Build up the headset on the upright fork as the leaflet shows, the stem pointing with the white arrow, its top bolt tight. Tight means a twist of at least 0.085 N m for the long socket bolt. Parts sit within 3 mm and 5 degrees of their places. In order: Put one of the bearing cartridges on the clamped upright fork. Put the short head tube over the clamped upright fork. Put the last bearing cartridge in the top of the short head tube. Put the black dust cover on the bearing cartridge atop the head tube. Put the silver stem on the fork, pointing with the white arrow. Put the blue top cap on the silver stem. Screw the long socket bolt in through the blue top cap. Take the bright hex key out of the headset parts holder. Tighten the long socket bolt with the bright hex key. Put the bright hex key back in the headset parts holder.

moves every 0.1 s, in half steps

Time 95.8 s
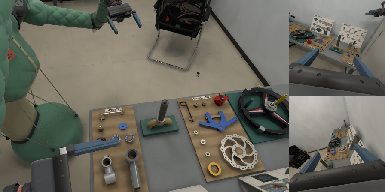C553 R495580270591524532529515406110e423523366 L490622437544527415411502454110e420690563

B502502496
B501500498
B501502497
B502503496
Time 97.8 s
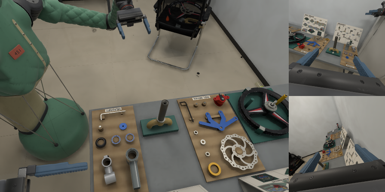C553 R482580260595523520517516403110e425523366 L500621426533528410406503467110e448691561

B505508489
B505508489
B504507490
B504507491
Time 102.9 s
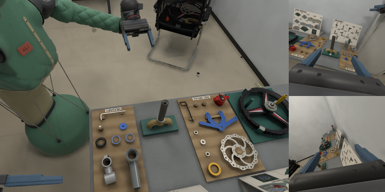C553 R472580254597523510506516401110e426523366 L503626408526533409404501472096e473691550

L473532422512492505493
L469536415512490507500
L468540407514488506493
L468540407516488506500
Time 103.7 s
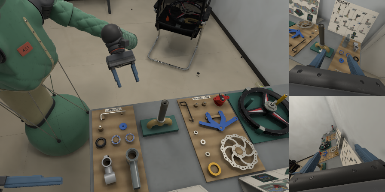C553 R472581254597523510507516401110e426523366 L491644370536553423409499458068e485693509

L468538411514488506493
L468538416512490507500
L471534423512490505493
L475530434511492504500
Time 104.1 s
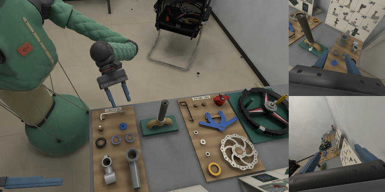C553 R472581254597523510507516401110e426523366 L485653352539562431413499450054e486692488

L476524443509492505500
L482518455506494504500
L485514465506496504500
L489508478
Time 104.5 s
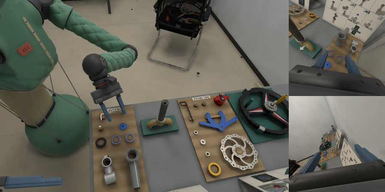C553 R472581254597523510507516401110e426523367 L482658341540567437415500447054e485691476

L494502487503498501500
L497500495
hold
hold
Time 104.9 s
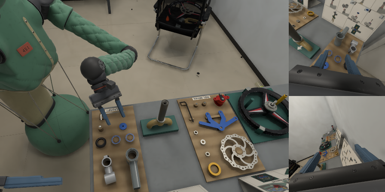C553 R472581254597523510507516401110e426523367 L481659339540568438416500446054e485690474

hold
hold
L497496504
L496494506
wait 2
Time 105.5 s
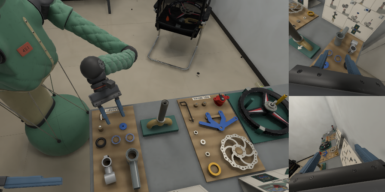C553 R472581254597523510507516401110e426523367 L481658339540568438416500446054e485690474

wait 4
L503502501
L508510498
L516524497
L524536495
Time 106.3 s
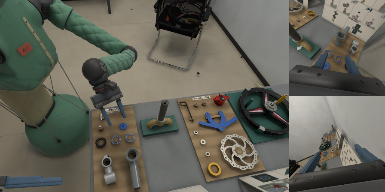C553 R472581254597523510507516401110e426523367 L482660339540568438416500446054e484691475

L533550490
L536558487
L533562486
L531556487
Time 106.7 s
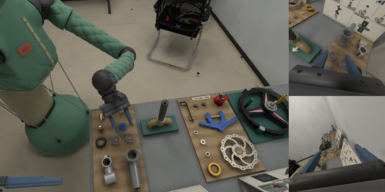C553 R472581254597523510507516401110e426523367 L490673336540568438416500446054e482696478

L524548490
L514534493
L507522496
L503510496
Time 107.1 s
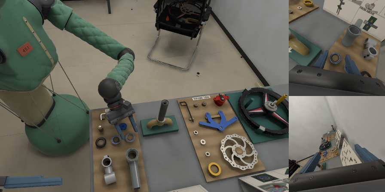C553 R472581254597523510507516401110e426523367 L494682334540568438416500446054e480699480

hold
hold
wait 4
L499500503
L499502503
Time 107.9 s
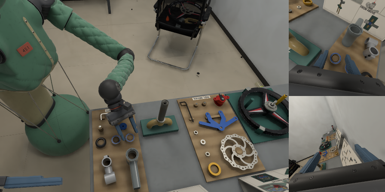C553 R472581254597523510507516401110e426523367 L494683333540568438416500446054e480700480

L500508500
L500512500
L500516500
L500516500
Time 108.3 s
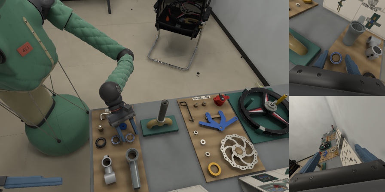C553 R472581254597523510507516401110e426523367 L495686333540568438416500446054e479701481

L500510500498498501500
L500504500
hold
hold
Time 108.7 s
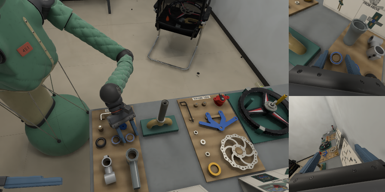C553 R472581254597523510507516401110e426523366 L495688333540568438416499445054e478702481

L499498503499500498460
L499498503499500498460
L499496503500500500460
L498496501500500500490
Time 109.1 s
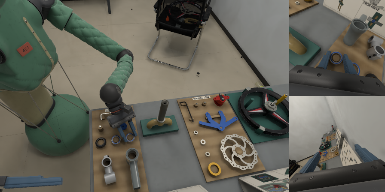C553 R472581254597523510507516401110e426523366 L495688333540567438416500445040e478703481

L498496501500500500490
L496498502500500500490
L499496503
hold
L499496503
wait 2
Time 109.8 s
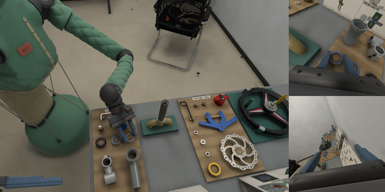C553 R472581254597523510507516401110e426523366 L495688333540567438416500445040e478703481

hold
L499490503
L499480503
L498464501
L498452501
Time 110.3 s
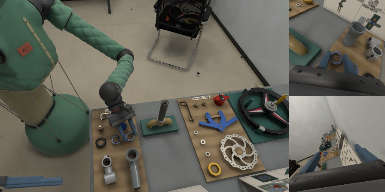C553 R472581254597523510507516401110e426523366 L495686333540567438416500445040e479701480

L499446503
L499448503
L497458504
L496474502
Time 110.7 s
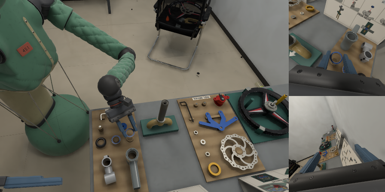C553 R472581254597523510507516401110e426523367 L495675333540567438416500445040e482696477

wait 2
L499496503
hold
L499494503
L498488501500502500500
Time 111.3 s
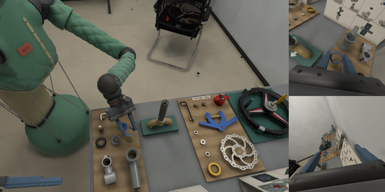C553 R472581254597523510507516401110e426523367 L495674333540567438416500445040e482695477

L498478501
L499462503500502500500
L500448504500502500500
L508432507500504500500
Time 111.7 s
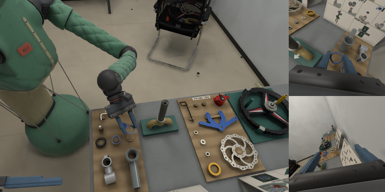C553 R472581254597523510507516401110e426523367 L495667333539567438416500446040e484691476

L517422512500504500500e518464491
L532414520500506500500e520460499
L544416525499506498500
L561420533499506498500
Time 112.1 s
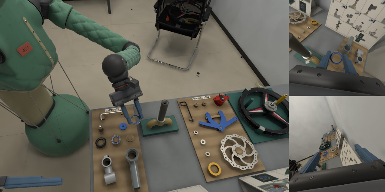C553 R472581254597523510507516401110e426523367 L502650336537567436414500450040e489682476

L569428537498506501500
L576434541498506501500
L576440541499504498500
L567454536499504498500
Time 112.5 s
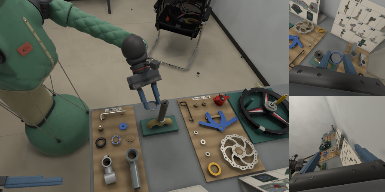C553 R472581254597523510507516401110e426523366 L517637344534567434411500453040e494673482

L556470533500504500500
L544488525500504500500
L531500518
L519512511499502498500
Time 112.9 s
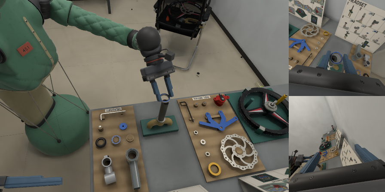C553 R472581254597523510507516401110e426523366 L527634349533567433410500456040e495670486

L507516505
L500514504
L497508504
hold
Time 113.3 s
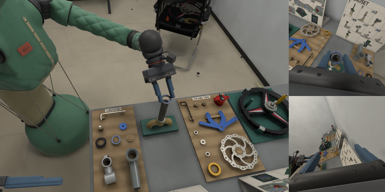C553 R472581254597523510507516401110e426523366 L529637350533567433410500456040e494672488

L498498501
hold
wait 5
L496498502501502502500
L496502500
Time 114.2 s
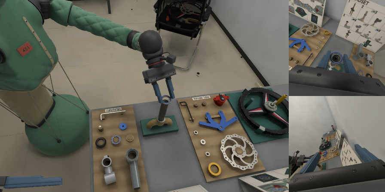C553 R472581254597523510507516401110e426523366 L529637350532567433410500457040e494672488

L497506499e494516492
L498514501
L498520501
L499528503
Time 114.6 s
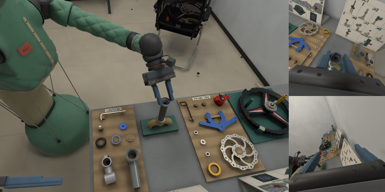C553 R472581254597523510507516401110e426523366 L528641349531567433410500457040e493675487

L497538504
L496548502
L496552502
L499554503
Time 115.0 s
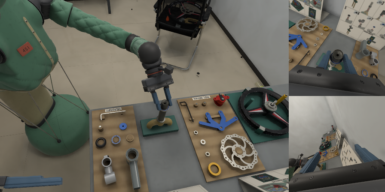C553 R472581254597523510507516401110e426523366 L528651349532567433410500457040e491681490

L497554504
L497554504
L498556501
L498552501
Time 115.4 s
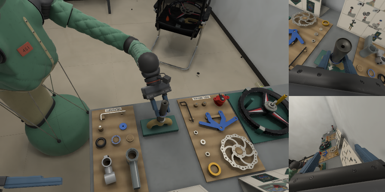C553 R472581254597523510507516401110e426523366 L528663349532567433410500457040e488687493

L497542504
L497532504
L498522501
L498514501
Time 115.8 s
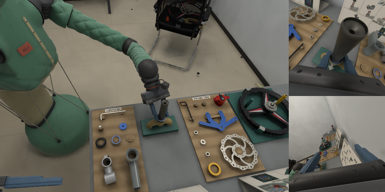C553 R472581254597523510507516401110e426523366 L528671349532567433410500457040e486691495

hold
L497500504
hold
hold
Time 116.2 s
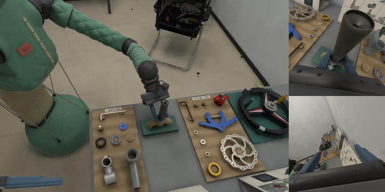C553 R472581254597523510507516401110e426523366 L528672349532567433410500457040e486692495

hold
L498496501500500500514
hold
hold
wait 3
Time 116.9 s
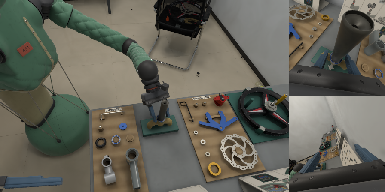C553 R472581254597523510507516401110e426523366 L528672349532567433410500457054e486692495

L495494509
L491492518
L485490529e494512519
L480488541
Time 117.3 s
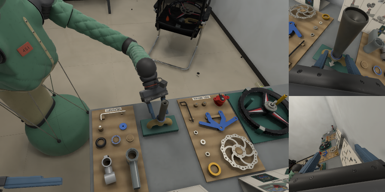C553 R472581254597523510507516401110e426523366 L527671352532567433410500457054e485693497

L473484549
L467480552498502501500
L462480536
L460480513
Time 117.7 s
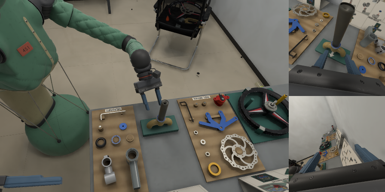C553 R472580254597523510507516401110e426523366 L520668361531567432409499458054e484694505

L461482484
L461484457499500498505
L459486431
L459486416
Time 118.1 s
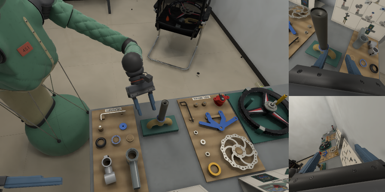C553 R472581254597523510507516401110e426523366 L512665353531566432409500458055e485693497

L461486410
L460484408498500501507
L461484408
L463488411499500498500e490494411
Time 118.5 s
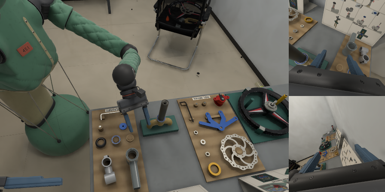C553 R472581254597523510507516401110e426523366 L504663331531566432409499458066e485691479

L463490416
L468496425
L475502436
L481508447497500499500
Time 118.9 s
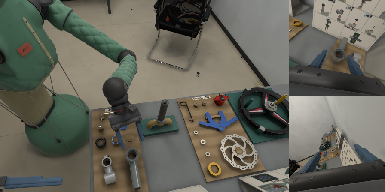C553 R472581254597523510507516401110e426523367 L498663315532566432409500458066e483689463

L490512465
L496514478
L499510489
L498506496
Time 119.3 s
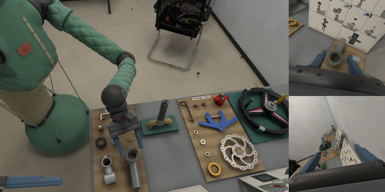C553 R472581254597523510507516401110e426523367 L497667310532565431409500458066e481689458

hold
hold
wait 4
L498502501
L500508500
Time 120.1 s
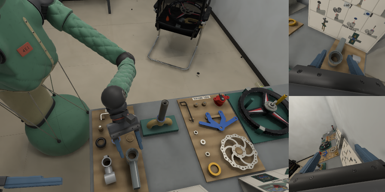C553 R472581254597523510507516401110e426523367 L497668310532565431409500458066e481690458

L501520497
L501528497
L502536495500498500500
L504542494
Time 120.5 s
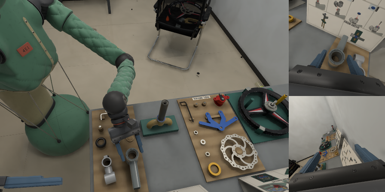C553 R472581254597523510507516401110e426523367 L498674309532566432410500457066e479693459

L502540495
L501534497
L501522497
L500514500
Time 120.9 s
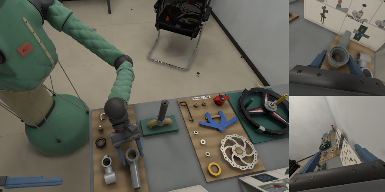C553 R472581254597523510507516401110e426523367 L498682307532566432410500457066e478696460

hold
L499498503
L498496501500498500460
L498496501500498500460
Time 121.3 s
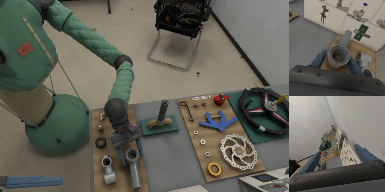C553 R472581254597523510507516401110e426523367 L498682307533566432410500456066e477697460

L498496501500500500460
L499496503500500500460
L499496503500500500460
L498496501500500500490
L498496501499500498490
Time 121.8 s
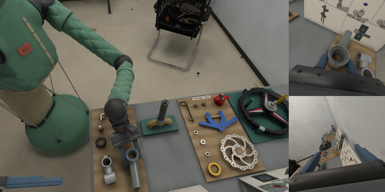C553 R472581254597523510507516401110e426523367 L498682307533566432410500456047e477696460

L499496503499500498490
hold
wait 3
L496488502
L496478502
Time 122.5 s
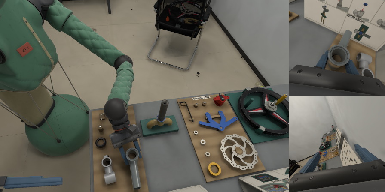C553 R472581254597523510507516401110e426523367 L498682307533566432410500456047e477696460

L498458501
L499442503
L499426503e510470480
L499418503
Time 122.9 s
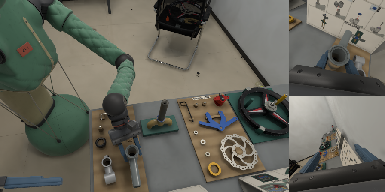C553 R472581254597523510507516401110e426523367 L498672307533566432410500456047e480691457

L499420503
L497434504
L499452503
L498468501
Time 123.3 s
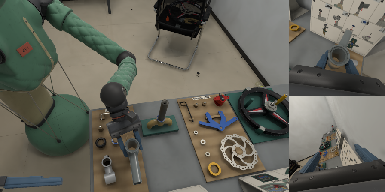C553 R472581254597523510507516401110e426523367 L498658307533566432410500456047e482684454

hold
L497490504
hold
hold
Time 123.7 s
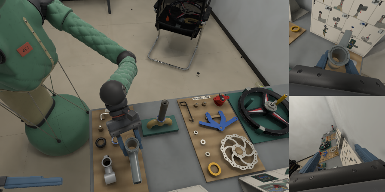C553 R472581254597523510507516401110e426523367 L498657307533566432410500456047e483683453

L499490503
L503482505
L510470515
L518462527497500499500
